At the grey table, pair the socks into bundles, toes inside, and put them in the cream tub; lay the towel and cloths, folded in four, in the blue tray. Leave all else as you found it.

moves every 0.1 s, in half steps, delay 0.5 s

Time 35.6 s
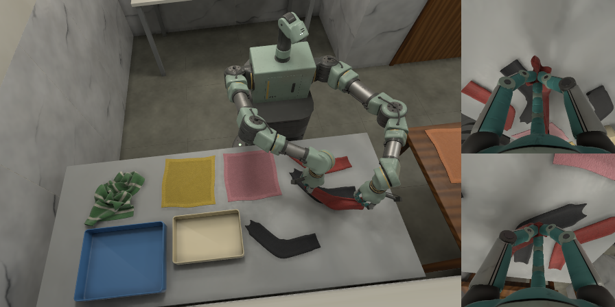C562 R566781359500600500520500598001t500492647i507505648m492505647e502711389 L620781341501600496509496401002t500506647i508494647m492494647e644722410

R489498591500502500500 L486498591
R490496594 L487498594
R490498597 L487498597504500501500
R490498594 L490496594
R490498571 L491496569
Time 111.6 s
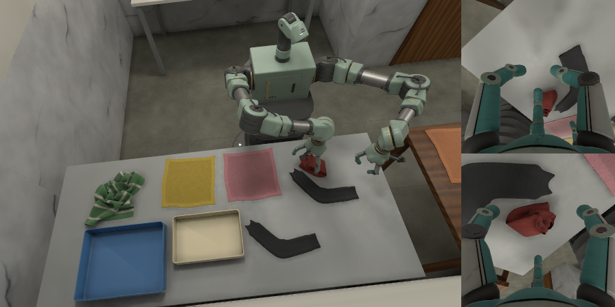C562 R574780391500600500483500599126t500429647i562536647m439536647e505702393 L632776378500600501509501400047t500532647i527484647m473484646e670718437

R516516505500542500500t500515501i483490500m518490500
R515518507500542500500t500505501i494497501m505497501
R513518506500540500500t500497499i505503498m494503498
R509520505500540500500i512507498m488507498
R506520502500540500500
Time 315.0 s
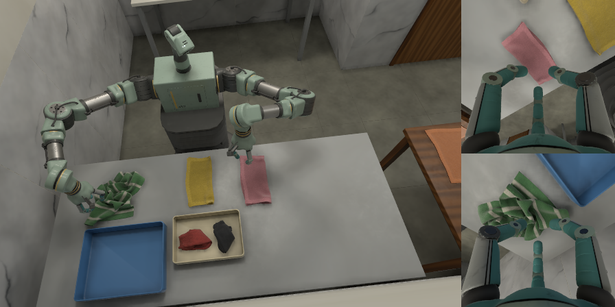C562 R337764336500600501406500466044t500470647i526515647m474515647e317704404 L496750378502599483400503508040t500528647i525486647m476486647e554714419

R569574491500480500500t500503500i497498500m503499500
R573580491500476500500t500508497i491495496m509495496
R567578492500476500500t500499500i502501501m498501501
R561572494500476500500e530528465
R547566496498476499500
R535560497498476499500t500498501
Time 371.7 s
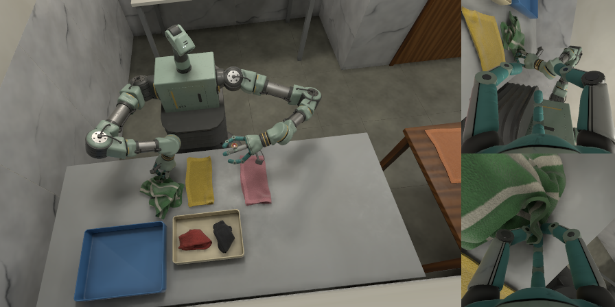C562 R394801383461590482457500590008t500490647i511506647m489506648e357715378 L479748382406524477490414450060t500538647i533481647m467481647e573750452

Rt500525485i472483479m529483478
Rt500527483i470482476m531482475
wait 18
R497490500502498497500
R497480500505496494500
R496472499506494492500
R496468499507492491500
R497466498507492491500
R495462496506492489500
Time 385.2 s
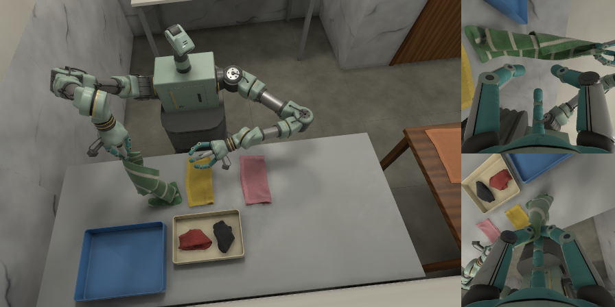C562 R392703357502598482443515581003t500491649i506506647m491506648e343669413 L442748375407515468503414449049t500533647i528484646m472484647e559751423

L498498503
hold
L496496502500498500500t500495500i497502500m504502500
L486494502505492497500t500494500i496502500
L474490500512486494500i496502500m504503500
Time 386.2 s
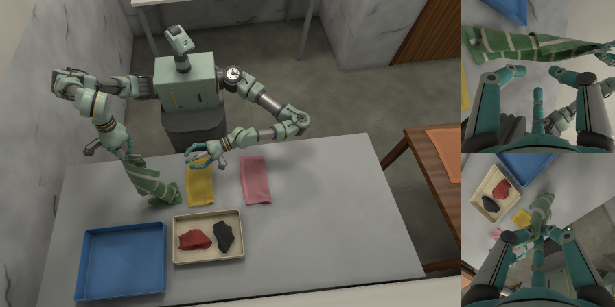C562 R392703356501598483457516589003t500491649i506506647m491506648e344669412 L438748374408517464504415447041t500527647i525485646m475486647e556753419

L461482495519476489500e437458438
L461482495519476489500t500501500e433450439
L461484495519476489500e431442443
L461484495519476489500e428442446
L461486495519476489500e424436450
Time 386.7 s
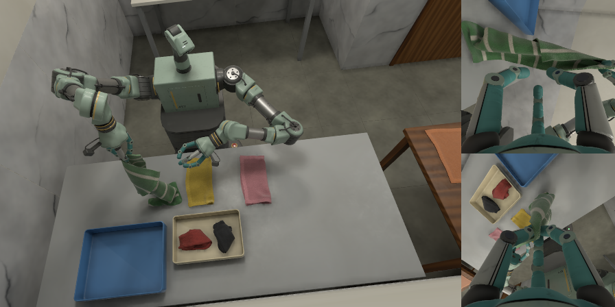C562 R392703356501598483457516589003t500491649i506506647m491506648e344669412 L430746372416528454509423437034t500525647i522487646m479488646e545752407

L461484495520476491500
L460484496520474491500
L459484493520474491500
L459484493519476489500
L459486493519476489500
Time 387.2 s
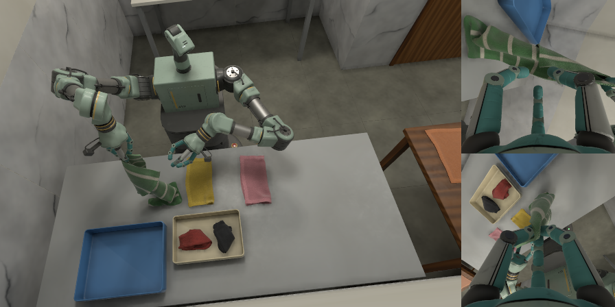C562 R392703356501598483457516589003t500491649i506506647m491506648e344669412 L423744370427541445514431429035t500526647i522487646m478487647e532742396

L462486496519478489500
L473488499513482493500
hold
R502496504
hold
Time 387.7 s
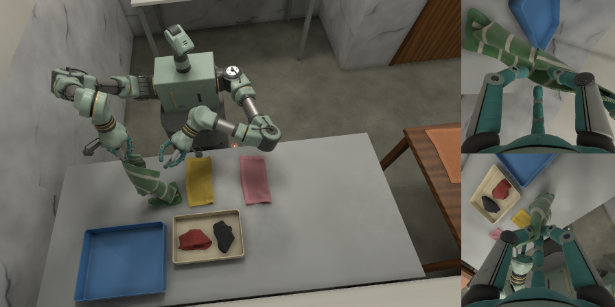C562 R392703356501598483457516589003t500491649i506506647m491506648e343669412 L415741368439553441522439424035t500526647i522487646m478487647e517728389

L502498501500500500500
hold
L500498503
hold
hold
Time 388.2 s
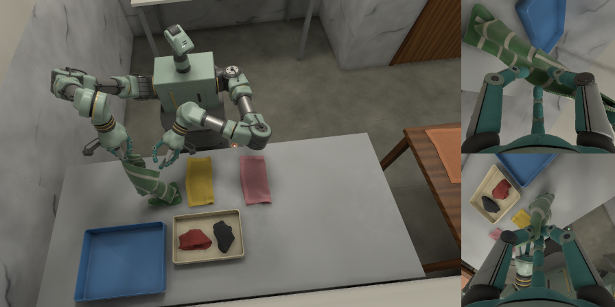C562 R392703356501598483457516589003t500491649i506506647m491506648e343669412 L412741368446558439526443422035t500526647i522487646m478487647e509722388

L498502496
L494506488
L492510481
L491512480
L489514479
L489514479
L491514480
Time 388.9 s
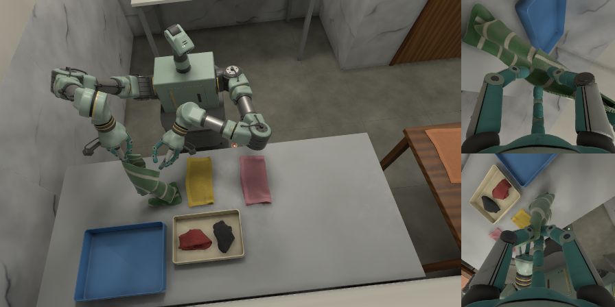C562 R392703356501598483457516589003t500491649i506506647m491506648e343669413 L412741367446559440526443422035t500526647i522487646m478487647e509723387

L491512480
L491512480
L491512480
L489512479
L489512481
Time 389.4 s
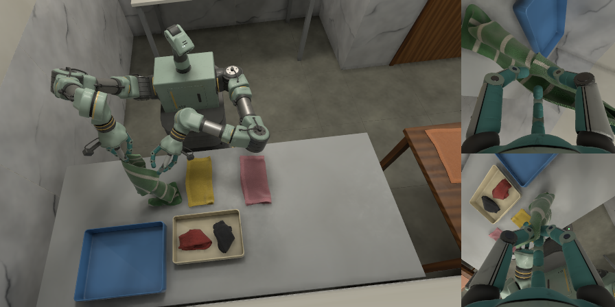C562 R392703356501598483457516589003t500491649i506506647m491506648e343669413 L409744362446559440526443422035t500526647i522487646m478487647e508726386

L493508487
hold
hold
Lt500496500i497502500m503502500
Lt500495500m504502500
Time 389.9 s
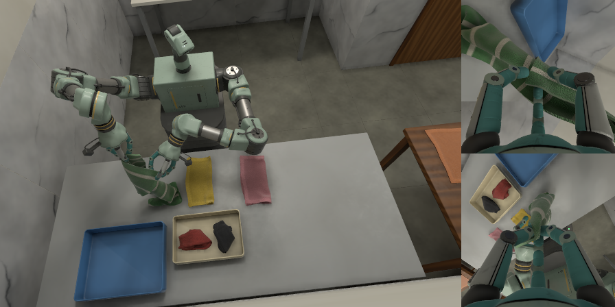C562 R392703356501598483457516589003t500491649i506506647m491506648e343669413 L407747358446559440526443422035t500526647i522487646m478487647e506729386

Lt500495500i497502500m504502500
Lt500495500i496502500m504503500
Lt500495500i497502500m504503500
Lt500495500i496502500m504503500
Lt500495500i496502500m505502500
Lt500495500i496502500m505502500
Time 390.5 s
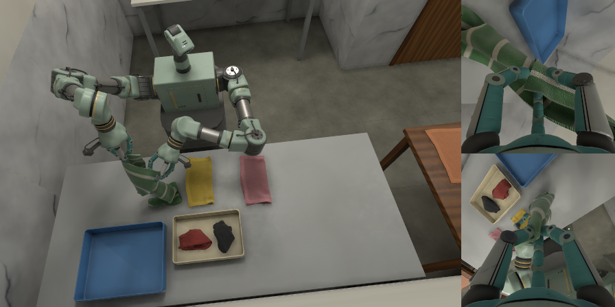C562 R392703356501598483457516589003t500491649i506506647m491506648e343669413 L406748357446559440526443422029t500522647i520488646m481489647e505730386

Lt500495500i496503500m505502500
Lt500495500i496503500m505503500
Lt500495500i496503500m505503500
Lt500495500i496502500m505503500
Lt500494499i496502500m505503499
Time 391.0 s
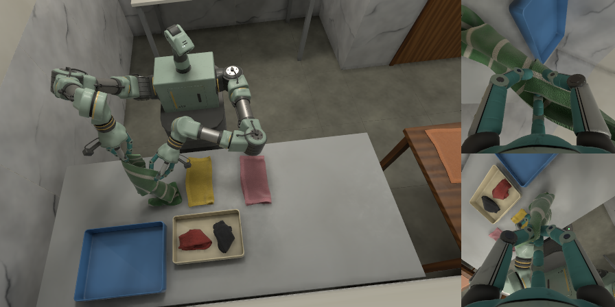C562 R392703356501598483457516589003t500491649i506506647m491506648e343669413 L406748357446559440526443422016t500515647i515491646m486492647e506730386

Lt500493499i495503500m507504499
Li495503499m503502498
Lt500497498i494504499
Li492504498
Li492504498
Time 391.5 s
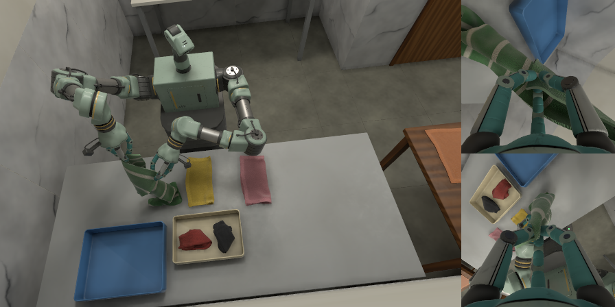C562 R392703356501598483457516589003t500491649i506506647m491506648e343669413 L406748357446559440526443422005t500509648i510494648m491494649e505730386

Lt500493497i492504496m508506496
Lt500485492i483510488m519511488
Lt500478487i475514479m528516479
Lt500476485i472516476m530517476
hold
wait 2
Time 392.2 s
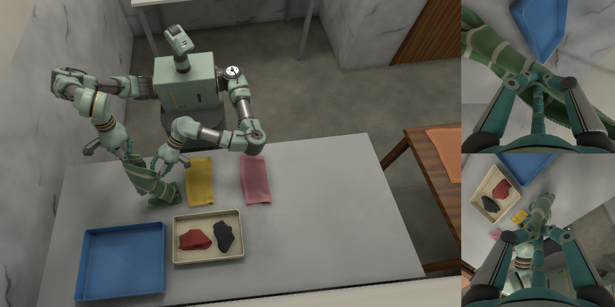C562 R392703356501598483457516589003t500491649i506506647m491506648e343669413 L406748357446559440526443422001t500507647i506497648m490494648e505730386

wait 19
L503498502
hold
hold
R496498502499488502500 L505494504501506493500
R490498503499474504500 L508490503501510488500
R486498502501464506500 L509484505502514484500
R483498502499460507500 L509484505504514482500
R483498502499458507500 L509482505504516482500
R483498502499458507500 L508482503504516482500
R483496502499456507500 L508480503502516481500
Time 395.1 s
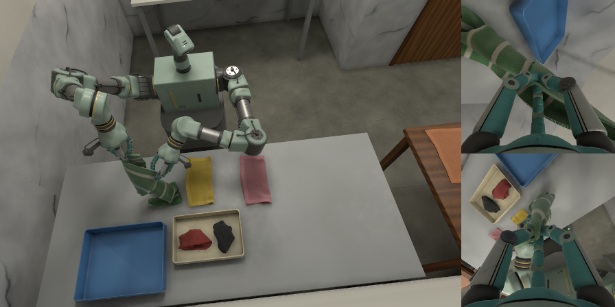C562 R391703356501598483455516588003t500491649i506506647m491506648e343669413 L407748357446559440524443421000t500506647i506497647m491494648e506729386

R484496500499456507500 L508478503502516481500
R484496500498456509500 L509478505503516480500
R484498500498458509500 L509478505505516481500
R483498502498458509500 L508478503504516482500
R483498502499458507500 L508476503504516482500
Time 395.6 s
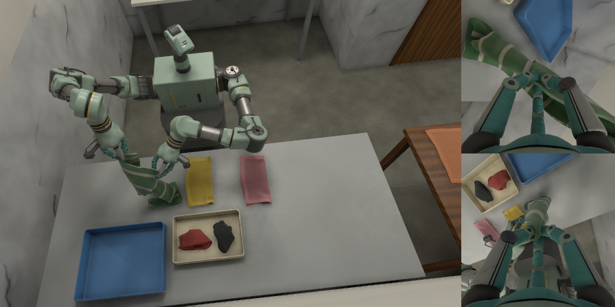C562 R388703356502599483432514572003t500491648i506506647m490506648e341669414 L408745357448567447509443418000t500506647i506497647m491494648e506723387

R483498502499456507500 L508476503502516481500
R486498502499456507500 L508474503502516481500
R486498502499456507500 L508474503502516481500
R486498502499458507500 L508474503504514482500
R486498502498458509500 L506474502504514482500
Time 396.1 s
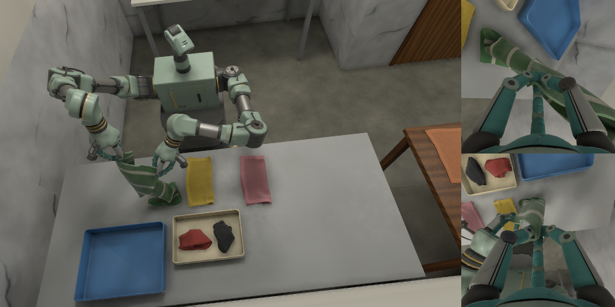C562 R384703355501598483414510549003t500491648i505506647m490506648e339669415 L410742358452575454493445417000t500506647i506497647m491494648e505716388

R486498502498458509500 L505474504505516481500
R486498502498458509500 L505472504503516480500
R484498500499456507500 L506472502502516481500
R486498502499456507500 L506470502502516481500
R486496502499456507500 L506470502502516481500
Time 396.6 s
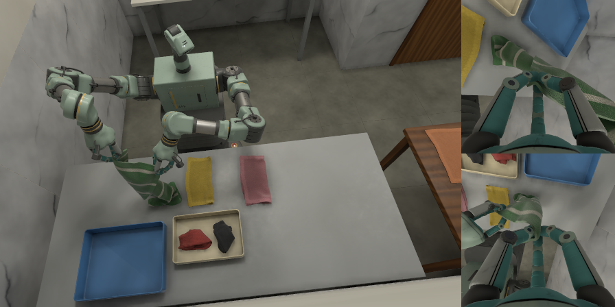C562 R381703355502599483403506522002t500491648i505506647m490505648e337670416 L411738358457581461478448418000t500506647i506497647m491494648e503709389

R486496502499458507500 L506470502502516481500
R486498502499458507500 L505468504504516482500
R486498502498458509500 L505468504504516482500
R486498502498458509500 L505466504504516482500
R486498502498456509500 L506464502502514481500
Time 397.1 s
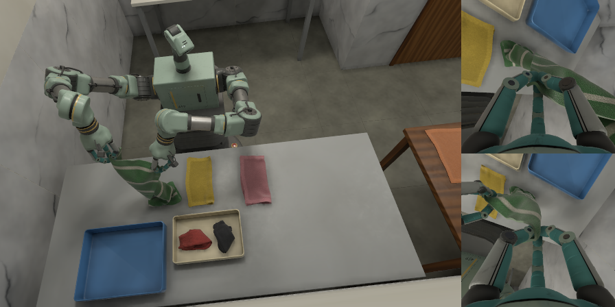C562 R378703355502599483400500493002t500492648i505505646m489505648e335670417 L412733358464587467462454420000t500506647i506497647m491494648e498701391

R486498502499456507500 L504462501502514481500
R486498502499456507500 L503462502502516481500
R486498502499458507500 L503460502502516481500
R488498503499458507500 L505460504505516481500
R489500501499458507500 L505458504504516482500
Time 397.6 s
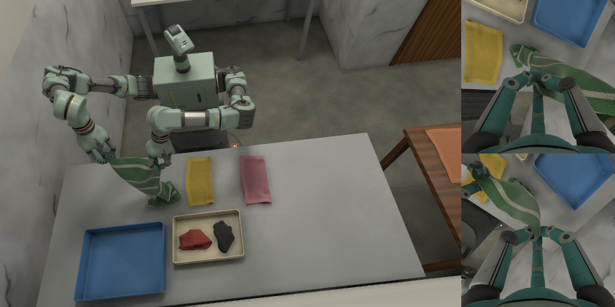C562 R375704355501598483407495465002t500492648i505505646m489505648e334670418 L413727358472592472449461424000t500506647i506497647m491494648e493693394

R489500501498458509500 L505458504504516482500
R489500501498456509500 L503456502502516481500
R488498503498456509500 L503456502502516481500
R486498502499456507500 L502454504502516481500
R486498502499458507500 L503456502502514481500
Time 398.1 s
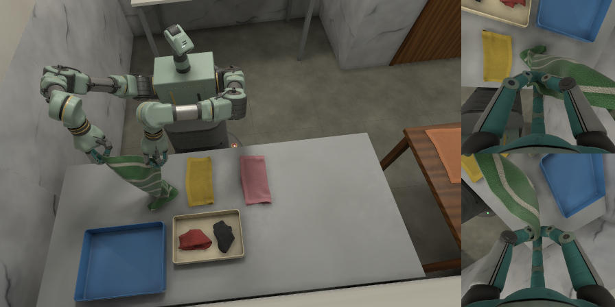C562 R371704354502599483421491439002t500492648i504505646m489504648e332671418 L413721358481595477436470429000t500506647i506498647m491494648e485685399

R487498500499458507500 L503454502502514481500
R489498501499458507500 L503454502502516481500
R489498501499460507500 L503454505504516482500
R493498502498470506500 L503466505
R498498503499482504500 L503478505501506493500
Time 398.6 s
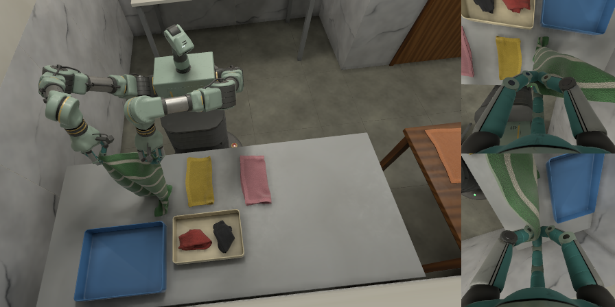C562 R368704354502598483445486418002t500492648i504505646m489504648e331671419 L414712358492598480425481437000t500506647i506498647m490494648e475678405

hold
hold
L503498502
hold
hold
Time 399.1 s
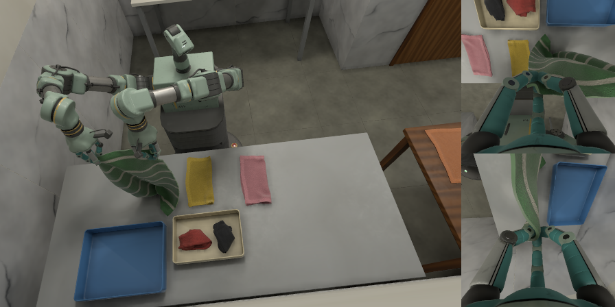C562 R366705354502598483466484407002t500492648i504505646m489504648e330672420 L414705358501598483419490443000t500506647i506498647m490495648e464674411

hold
hold
R505496504 L505498504
L506500505
R505496504
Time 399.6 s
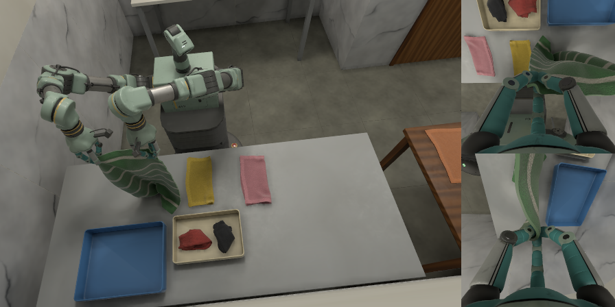C562 R366705354501598483468484407002t500492648i504505646m489504648e330672420 L414704358502598482418491443000t500506647i506498647m490495648e463674411

hold
hold
hold
L502498504
R503490502e504492498 L502492504e492498497
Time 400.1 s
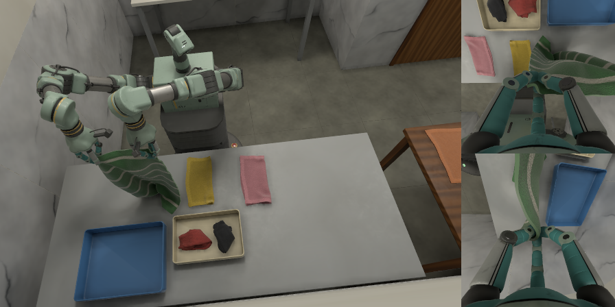C562 R366705354501598483468484407002t500492648i504505646m489504648e330671420 L414704358502598482418491443000t500506647i506498647m490495648e463674411

R503478502e504480498 L502480504e492486497
R503462502e502464497 L503464505e494470498
R502446504e504454495 L503446505e490458500
R502432504e508444496 L503432505e482450504
R502432504e507442495 L503434502e483448502
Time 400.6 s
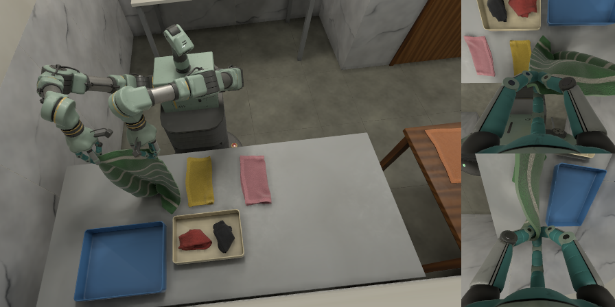C562 R366705354501598483468484407002t500492648i504505646m489504648e330671420 L414705358502598482418491443000t500506647i506498647m490495648e463674411

R502434504e507442495 L503434502e486448502
R502442504e502446494 L503442502e492448497
R503442502e502446494 L503442502e494448498
R503442502e502446494 L502444504e495448496
R503442502e502444494 L503442505e495448496
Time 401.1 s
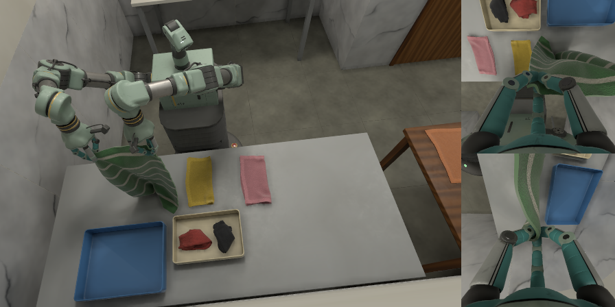C562 R366696354501598483468484407002t500492648i504505646m489504648e331662420 L414696359502598482418491443000t500506647i506498647m490495648e462665412

R502442504e501446496 L503442505e495448496
R502440504e502444494 L503442505e492448497
R502440504e502446494 L503442505e492448497
R503440502e502446494 L502442504e492450497
R503442502e502446494 L502444504e494450495
